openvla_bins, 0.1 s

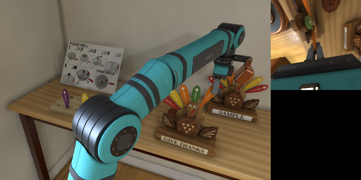R 328 2 776, -2 88 47, 40 -42 81, 7. Camera 606, 4 -88 -48

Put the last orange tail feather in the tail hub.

127 129 129 128 128 128 0
